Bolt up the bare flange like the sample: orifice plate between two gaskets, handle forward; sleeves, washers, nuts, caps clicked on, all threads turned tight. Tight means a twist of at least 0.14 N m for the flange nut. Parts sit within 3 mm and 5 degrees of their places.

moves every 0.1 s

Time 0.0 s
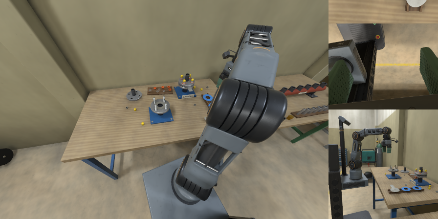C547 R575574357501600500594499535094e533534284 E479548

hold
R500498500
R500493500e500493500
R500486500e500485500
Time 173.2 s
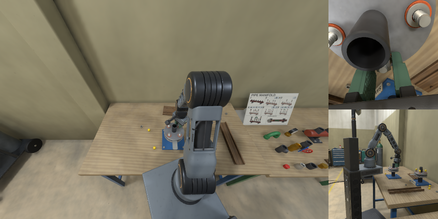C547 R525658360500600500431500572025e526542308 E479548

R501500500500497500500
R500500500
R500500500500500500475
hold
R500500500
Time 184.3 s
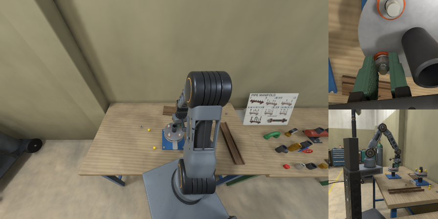C547 R525659360499600500404499474018e526542309 E479548

hold
hold
R501500500500499500510
R501500500500499500507
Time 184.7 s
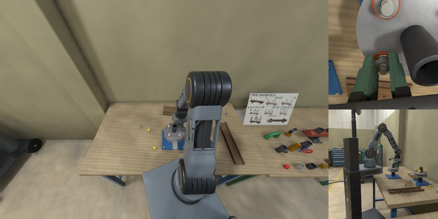C547 R525659360500600500403500476018e526542309 E479548

hold
hold
hold
hold
R499500500500499500500
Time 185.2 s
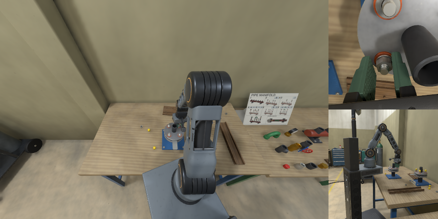C547 R525659360500600500403500476025e526542309 E479548

R499500500500482500500
R500500500500460500500
R500500500500448500500
R500500500500446500500
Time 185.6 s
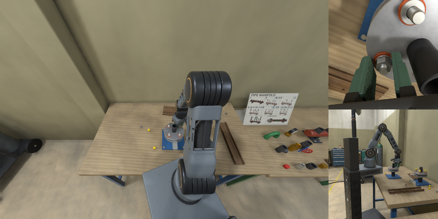C547 R525659360500600500425500434025e526542309 E479548

R500500500500445500500
R500500500500445501500
R500500500500445501500
R500500500500445500500
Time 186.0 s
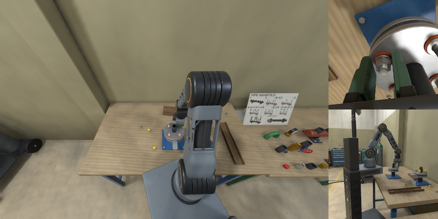C547 R525659360500600500485500401025e526542309 E479548

R500500500501445500500
R500500500500445501500
R501499500500445500500
R500500500500445500500
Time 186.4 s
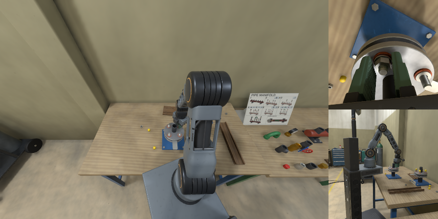C547 R525659360500600500568500427025e526542308 E479548

R500500500500445500500
R500500500500445500500
R500500500500445501500
R500500500500445501500
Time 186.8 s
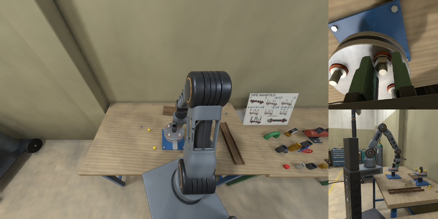C547 R525659360500600500600500499025e526542309 E479548

R500500500501445500500
R500500500501445500500
R500500500500445500500
R500500501500445500500
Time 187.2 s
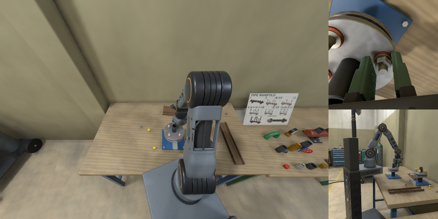C547 R525659360500600500577500564025e526542309 E479548

R500500500500445500500
R500500500500445500500
R500500500500445500500
R500500500500445500500
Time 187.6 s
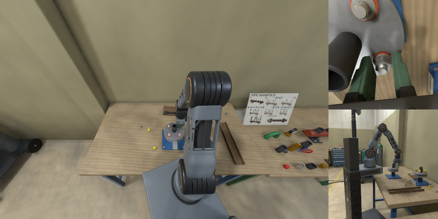C547 R525659360500600500497500600025e526542309 E479548

R500500500500445501500
R500500500500446501500
R500500500501463500500
R500500500501484500500
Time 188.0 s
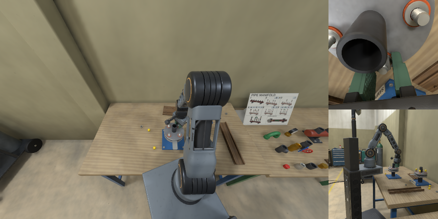C547 R525659360500600500433500574025e526542309 E479548

R500499500500497500500
hold
R500500500
R500500500500500500475
hold
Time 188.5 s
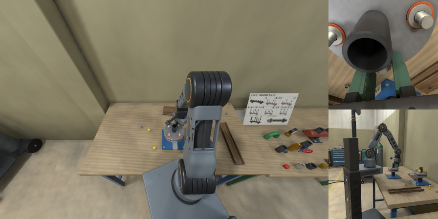C547 R525659360500600500431500572025e526542309 E479548

R500500500
hold
hold
hold
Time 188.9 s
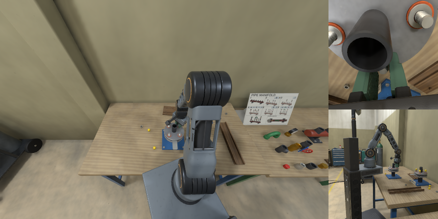C547 R525659360500600500431500572018e526542308 E479548

R500500500500502500500
R500500500500518500500
R500500500500538500500
R500500500500549500500
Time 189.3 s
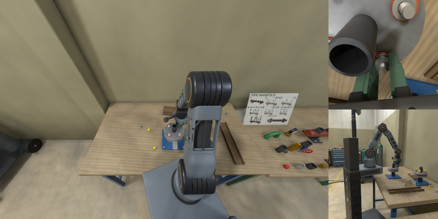C547 R525659360500600500461500592018e526542308 E479548

R500500500500552500500
R500500500499553500500
R500500500499552500500
R500500500499552500500
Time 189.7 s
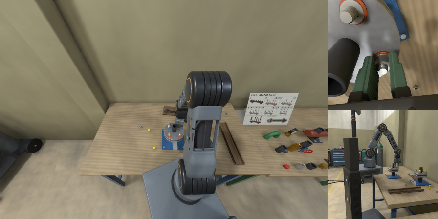C547 R525659360500600500526500597018e526542309 E479548

R500500500500553499500
R500500501500553499500
R500500501500553500500
R500500501500552500500
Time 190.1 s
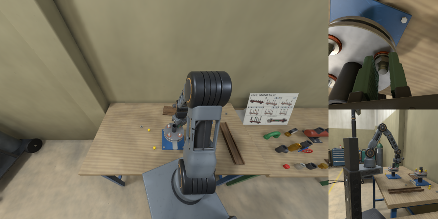C547 R525659360500600500591500542018e526542309 E479548

R500500501500553500500
R500500501500553500500
R500500501500553500500
R501500501500552500500
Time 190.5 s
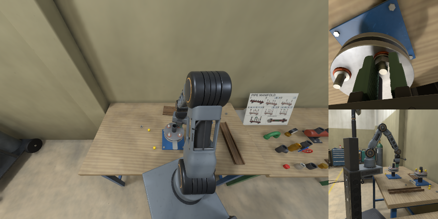C547 R525659360500600500597500477018e526542309 E479548

R501500501500552500500
R501500501500553500500
R501500501500552500500
R501500501500543500500
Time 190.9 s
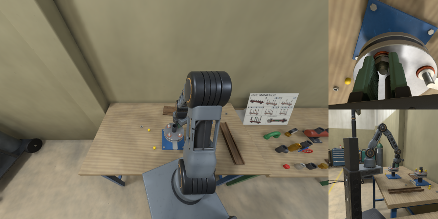C547 R525659360500600500547500412018e526542309 E479548

R501500501500532500500
R501500501500526500500
R501500500500524500500
R501500500499524500500
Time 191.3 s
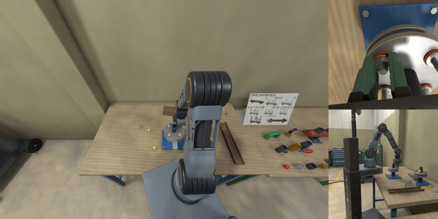C547 R525659360500600500510500401018e526542309 E479548

R501500500499524500500
R501500500500523500500
R501500500500523499500
R501500500500524499500
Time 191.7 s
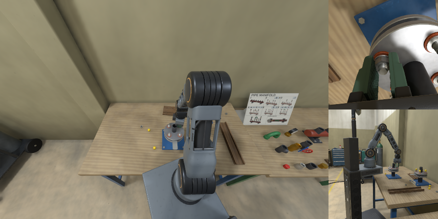C547 R525659360500600500476500403018e526542309 E479548

R501500500500524500500
R501500500500524500500
R501500500500524500500
R501500500500524500500
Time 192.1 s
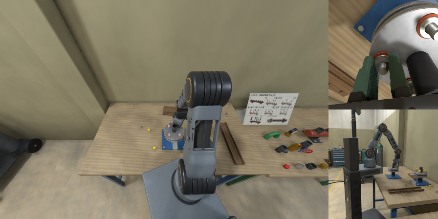C547 R525659360500600500444500417018e526542309 E479548

R501500500499523500500
R501500500499519500500
R500500500500498500500
hold
